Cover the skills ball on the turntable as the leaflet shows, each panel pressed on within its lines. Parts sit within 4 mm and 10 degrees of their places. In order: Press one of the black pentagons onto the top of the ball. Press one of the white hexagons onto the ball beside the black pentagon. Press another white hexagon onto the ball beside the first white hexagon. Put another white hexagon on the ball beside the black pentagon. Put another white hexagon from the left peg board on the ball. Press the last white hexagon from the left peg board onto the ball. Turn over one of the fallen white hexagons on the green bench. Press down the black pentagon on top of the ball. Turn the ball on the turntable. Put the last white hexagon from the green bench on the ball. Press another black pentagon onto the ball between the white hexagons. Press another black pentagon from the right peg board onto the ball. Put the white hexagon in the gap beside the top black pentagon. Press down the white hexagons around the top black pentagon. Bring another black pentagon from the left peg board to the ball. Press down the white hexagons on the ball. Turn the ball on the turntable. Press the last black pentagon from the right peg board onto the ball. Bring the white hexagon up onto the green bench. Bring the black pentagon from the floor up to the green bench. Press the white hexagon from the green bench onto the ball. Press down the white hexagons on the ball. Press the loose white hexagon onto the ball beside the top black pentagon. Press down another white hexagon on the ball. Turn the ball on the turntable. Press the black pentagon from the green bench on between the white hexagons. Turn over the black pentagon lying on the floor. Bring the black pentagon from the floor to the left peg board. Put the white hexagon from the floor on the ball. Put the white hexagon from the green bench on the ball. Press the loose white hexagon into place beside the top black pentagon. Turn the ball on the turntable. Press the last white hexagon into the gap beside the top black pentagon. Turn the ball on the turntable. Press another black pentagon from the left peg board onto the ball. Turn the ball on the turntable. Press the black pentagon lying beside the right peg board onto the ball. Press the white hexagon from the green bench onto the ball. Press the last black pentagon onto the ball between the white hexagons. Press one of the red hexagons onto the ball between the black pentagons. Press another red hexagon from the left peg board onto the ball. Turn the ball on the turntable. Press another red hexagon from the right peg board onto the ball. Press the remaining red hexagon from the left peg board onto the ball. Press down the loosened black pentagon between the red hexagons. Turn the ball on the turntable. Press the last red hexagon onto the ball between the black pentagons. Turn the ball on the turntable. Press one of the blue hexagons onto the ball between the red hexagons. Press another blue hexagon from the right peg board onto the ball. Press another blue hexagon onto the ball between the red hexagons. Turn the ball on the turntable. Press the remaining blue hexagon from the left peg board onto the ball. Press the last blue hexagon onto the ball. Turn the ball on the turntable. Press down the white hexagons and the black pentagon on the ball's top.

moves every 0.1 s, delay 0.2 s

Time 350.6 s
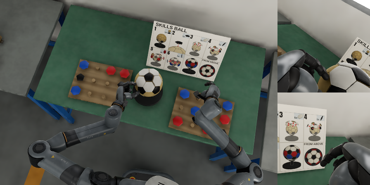C571 R585840367470591530572500570041t517507624i527585625m506544574r487540567e629830264 L499838369578547540552487415016t517476623i526431625m506456575r487460566e400800282

hold
L501499500499500501500
hold
L501499500500500501500e500503500
Le500503500
hold
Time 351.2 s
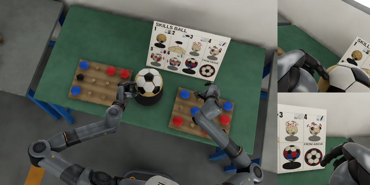C571 R585840367470591530572500570041t517507624i527585625m506544574r487540567e629830264 L499838370577549540552487415016t517476623i526431625m506456575r487460566e400800283

hold
R502500499500499500500t500502500i500497500 L499500499501500498500e499505496
R503501498500497500500t500507500i499491500 L497501498501500497500e498508493
R504502497500495500500t500511500i499488500 L494501497501500497500e496506490
R505502496500493500500t500510500i499488500 L492498497e495500490
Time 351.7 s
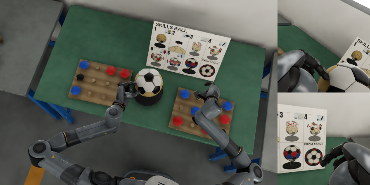C571 R586840367470591530571500570041t517507624i527585625m506544574r487540567e629830263 L499838370578548540552487415016t517476623i526431625m506456575r487460566e400801282

R507503494500490500500t500508500i499495500 L492496497501501500500e495497490
R509504493499488500500t500507500i499496500 L493494497501503502500e495495490
R512505492499486500500t500501499i499495499r500500499 L495493498502507504500e496491492
R514506490499485500500t500499500i500498500 L497493500503510507500t500503500i500497500e497489495
R515506489499485500500t500500499i500499500 L499491502505513510500t500509500i501492500
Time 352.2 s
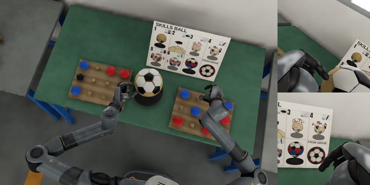C571 R589842364466591524559501580021t517520624i526572625m506544574r487540567e633829257 L496836368579546540550488414016t517476623i526431625m506456575r487460566e397801277

R516507488499485500500t501508499i500494499m500500499r500500499 L501490503505516511500t500514500i501487500
R517508487500485500500t500502500i500501500m500500501r500500501 L503489504506519513500t500517500i502484500
R517509486500485500500t500503500i500497499m500500501r500500501 L505487506506520514500t500518500i502482500
R517510485499485500500t499498501i500504501m500500501 L506486507506519514500t500517500i502483500
R517510485499486500500 L508487507506518513500
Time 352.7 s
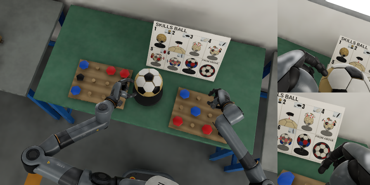C571 R597845357461591513534502594014t517525623i525566624m506544574r487540566e639824245 L496832368578559523525504403035t517489623i527418625m506456575r487460566e397793276

R517510486499487500500 L509489507506517512500
R516510486499487499500 L509490507506515511500
R515510486499487499500 L509491507505514510500
R515509486499488500500 L509492507504513510500
R515510486499488500500 L509492507504513510500
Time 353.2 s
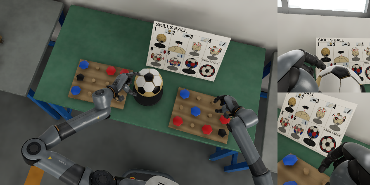C571 R606851349460591501508502600018t516523624i526569625m506544575r487540567e642820236 L500826372567574506490517402061t517506623i528401625m506456575r487460566e401782283

R515511486499487500500 L509493507504512509500e512484514
R514512486499487500500 L509494506504512509500
R514512485499486500500 L509494506504512510500
R514513484499485500500 L511494507505514511500
R513513484499485500500 L512494508505516511500
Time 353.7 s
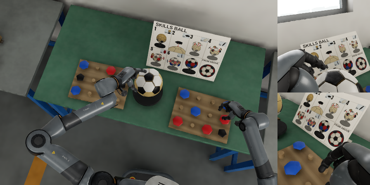C571 R614857341461591490484503599018t516523624i526569625m506544575r487540567e642819232 L505822375553585497463520409061t517506623i528401625m506456575r487460566e407773290

R512514484499485500500 L514494508506518513500
R511514485499485499500 L515495508507519514500
R509514486499485499500 L514496508507520515500
R506514488499485500500 L513498507507521515500
R504513489499486500500 L511500506506519514500
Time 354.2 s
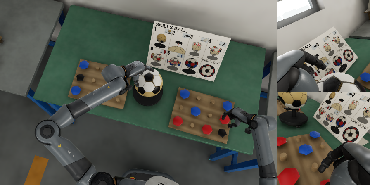C571 R621864331466591479457505590018t516523624i526569625m506544575r487540567e642821232 L511820379531595493433517428061t517506623i528401625m506456575r487460566e416772301

R502512490498487500500 L508502504505516512500
R500511492499490499500 L505503502505513509500
R498510493500493499500 L504503502504511507500
R498508494499496500500 L502504501503508506500
R498506496499498500500 L502505500502505504500
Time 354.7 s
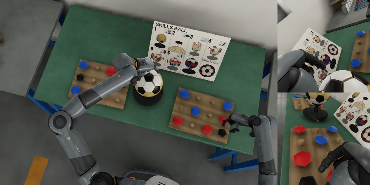C571 R623871325472591470436506577018t516523624i526569625m506544575r487540567e641823236 L516820381506600497410505456061t517506623i528401625m506456575r487460566e427774310

R499503499 L501504500
hold
hold
hold
R496504498499500501500 L501504500e501498500
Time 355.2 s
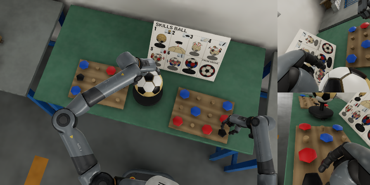C571 R623874324474591468433507574018t516523624i526569625m506544575r487540567e640824236 L517822382500600500407500464061t517506623i528401625m506456575r487460566e429774312

R493509497497500502500 L501508499
R492510497497500502500 L501510499
R493509498497500501500 L501510499
R496508498 L500511499
R499506499 L500511500
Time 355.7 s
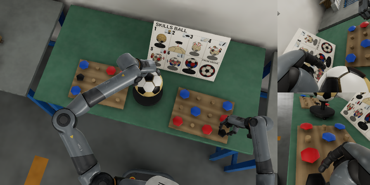C571 R620877322472589465433508574018t516523624i526569625m506544575r487540567e640825236 L517825382500600500407500464061t517506623i528401625m506456575r487460566e430774312

R500505500 L500510500
R500504500t501502500i500499500 L500508500500498500500
Rt501506499i500495499m500500499r500500499 L499507499500492500500i500501500
Rt501511498i499490498m500500497r500500497 L498506499499484500500
L498505500499473500500
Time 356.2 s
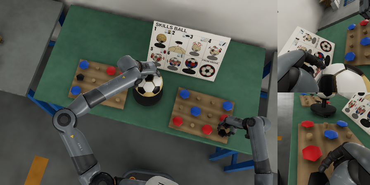C571 R619880322472589464433509574017t517523624i526569625m506544575r487540567e639826237 L517829381501600501407501463062t516507623i528400625m506456575r487460566e429776312

Rt500510498i499491498m500500497r500500497 L498504500500465500500t502497501i500504500e495486493
Rm500500497r500500497 L498504498500462500500t502496502i499505501e499488496
Rt500508499i499492498m500500497r500500497 L499504498500461500500i499506501e505493501
Rt501506499i500494498m500500497r500500497 L498503499500460500500t502496502i499507502e508497504
Rt501504499i500495499m500500497r500500497 L498503499500460500500t503495501i499508502
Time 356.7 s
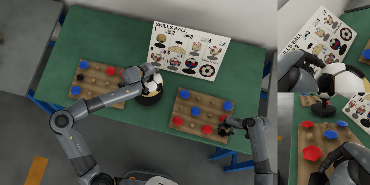C571 R619880322472589464433509574013t517526623i525567625m506544571r487540563e639826237 L517830381500600500437500422065t516508623i529397624m506456575r487460566e427771310

Rt500503499i500497499m500500497r500501498 L498504499499460500500i499509502
Rt500502499i500498499m500500499 L498504498499460500500i499510502e523496511
Rt500501500m500500501r500501501 L499504498500461500500e528495512
Rt500502500m500500503r500500502 L499504498499461501500i499511503e532498513
Rt500506499i500494499m500500502 L499504497499460501500t501496501i499511503e534500512
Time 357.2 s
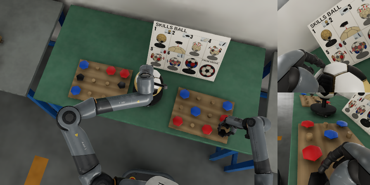C571 R619880322472589464433509574013t517526623i525567625m506544567r487541559e639826237 L516830380501600500505500400063t517507623i529398624m506456575r487460566e435769314

Rt500511498i499490498m500500499r500500499 L499504497499460501500t501497500i499512503e535502511
Rt500512497i499488497m500500497r500501498 L499504497499461501500t500498499i499513503e536504510
Rt500511497i499489497r500501497 L500504497498461500500t499503498i499513502e536505508
Rt500508498i499492498m500500497 L500505496498463500500t498505498i499513502e534506506
Rt501506499i500495499r500501498 L501505496498466500500t498505498i499513502e533499502
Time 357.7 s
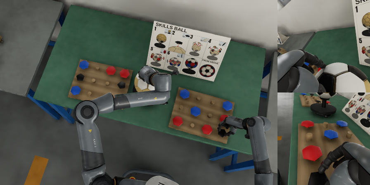C571 R619880322472589464433509574013t517526623i525567625m506544568r487541560e639826237 L517830380501600502571501429063t519507622i529399625m506456575r487460566e453769319

Rt501504499i500497499r500500499 L503505496498473500500t498503499e530494499
R500502500t501505499i500496499m500500501r500500501e501498500 L503504497498481500500t499497503e523494498
R499502500500500501500t501511497i499490497m500500502r500499502 L503504497498489499500e513497499
R500501500t501517496i499484495m500500501r500500501 L503504498
Rt502518495m500501499r500500499 Lt501496501
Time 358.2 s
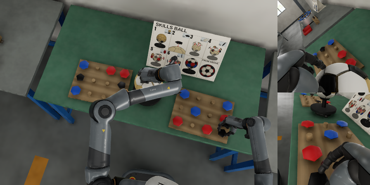C571 R619880322472589464433509573013t517525623i525566625m506544565r487542557e639826237 L516830379499600501597501477066t516511621i528401625m506456575r487460566e468767320

Rt502518495m500501498r500501498 Lt501495501
Lt501494501
Rm500500499 L502505498499500499500t501493501
Rm500500499
Lt501493502
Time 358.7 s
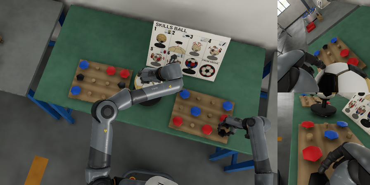C571 R619880322471589463433508574013t516526623i525566625m506545564r486543557e639826237 L516830379499600501598501480064t517509623i528401625m506456575r487460566e470767320

Rt502516496i499485495 L502504499t501495502i499511503
R500500500 L502501499
R500498500 L501499499i499510503e501494498
R501496501t503515497i499486496 L501496499t500498501i499508502e502491497
R501495501t502509498i499492497r500500499 L501492499i499507502e503490496
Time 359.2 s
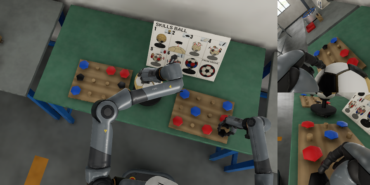C571 R619880322471588464433508574013t516526623i525566625m506545564r486543557e639826237 L517830379499600501598501480063t517508623i528400625m506456575r487460566e470767320

R500494500t502507499i499493498 L502491499t500501500i500504501e503490496
R500492500 L501492499t500503499i500501500e503491497
R499490501501500500500 L499491500t500504499i501495499e502490496
R497487501501499500500 L498488500500501500500i501491498e501489495
R495484502502498500500 L497484501500502499500i501490497e499486494
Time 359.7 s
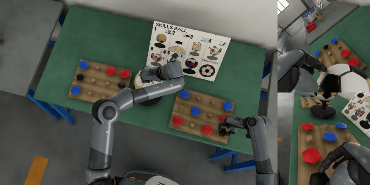C571 R619877322471589464433508574013t515527623i525567625m506545564r486543556e640825236 L517826379500600500598500480059t517507624i528408627m506456575r487460566e471762318

R494482503504497500500 L495482501500503498500t500495501i501497499e494486494
R491480503506495500500 L492483501501506498500t500489500i500505499
R488478504508493500500 L489485502501509497500t499486500i499508499
R484476505509492500500 L488489503501510497500t499489500
R482476507509491500500 L486493503501510497500t500489500i500507499
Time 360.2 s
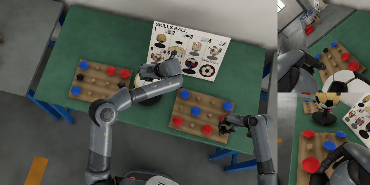C571 R617868324473591468429504570013t515527623i525567625m506545564r486543556e641822236 L515818379502600501597498475058t517505624i528403626m506456575r487460566e468755315

R481477507510491500500 L485497503501510496500t500488500i499511500
R479478507510492500500 L485499504501510496500t500489500i499512500
R478479508509492500500 L483502504501510497500t500490500i499512500
R478480508509492500500 L482505505501510497500t500492500i499512500
R477481508508492500500 L481508505501510496500t500493500i499505500
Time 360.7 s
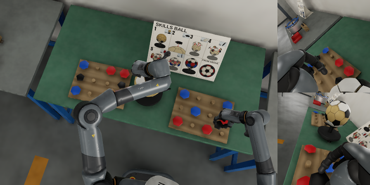C571 R607856328478596481419492558013t515527623i525567625m506545564r486543556e641822237 L508814381509600502590492457032t517486624i527419625m506456575r487460566e455752312

R476481509508493500500 L481510505502510496500t500500499i499505500e474501492
R476482509509493500500 L481512505502510496500t500498500
R476483509509493500500 L481513505501510497500t500498499i499505499
R476484509508493500500 L481515505501509497500t500499500i500501500
R476485510508493500500 L482516505501509496500t501498500i500503500
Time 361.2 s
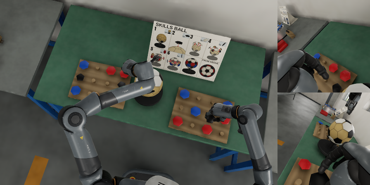C571 R594845333480598494411485543013t515527623i525567625m506545564r486543556e640823243 L498819384516599502579488440019t517479623i526430625m506456575r487460566e441753309

R475486510508493500500 L482517505501509497500t500500501i500498500
R474486509508493500500 L482517504501509497500i500499500
R474486509508493500500 L483517504501508497500
R474487510508493500500 L484518504501508497500
R474488510509493500500 L486518504501508497500
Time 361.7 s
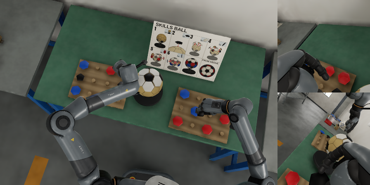C571 R580837339481598506406480528013t515527623i525567625m506545564r486543556e638824252 L488828387522598500566485427017t517477624i526431625m506456575r487460566e429758305

R474489510509493500500 L486519504501508497500
R474489511508493500500 L486520504502508497500e489507494
R474489511508493500500 L487520504502508497500
R473491511509492500500 L488520503501508497500
R473492511510492500500t502509498i499491498 L488521503501508497500
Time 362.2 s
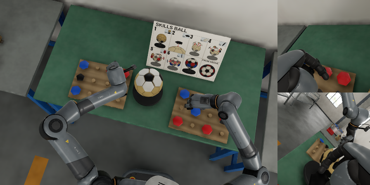C571 R566830345479596519403477511013t515527623i525567625m506545564r486543556e633825263 L480838389527596498553483417017t517477624i526431625m506456575r487460566e422763302

R473493511510492500500 L489522504501509497500
R473494512510492500500 L490522504501509497500
R473496512510491500500t502511497i499490497 L491522503501508496500
R474498512510491500500t502512497i499489496 L492523502501509496500
R475500511511491500500t502510498i499491497 L494523502502509497500
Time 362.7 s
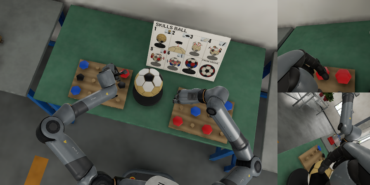C571 R551826352476592532403477492013t515527623i525566625m506545564r486543556e627825273 L474850391532595495538482409017t517477624i526431625m506456575r487460566e417769301

R477502511511491500500t502508498i499492497 L496523502502509497500e500508503
R480503511510491500500t502507498i499493498 L498524502501510496500
R483506510510492500500 L500523501501510496500
R486508509509493500500t502509498i499491498 L502521500501508497500
R489508507507494500500t502507499i499493499 L504518500501505498500
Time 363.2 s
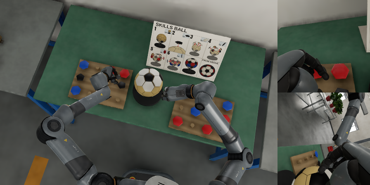C571 R537826359469584544406481471013t515527623i525567625m506545564r486543556e619826281 L472863393537592490519482403017t517477624i526431625m506456575r487460566e417774302

R491509506505495500500i499493498 L505514500501503499500
R493510506504497500500 L505511499500502499500
R495508504 L504507499500501500500
R497506502501499500500 L502504499
L501502499
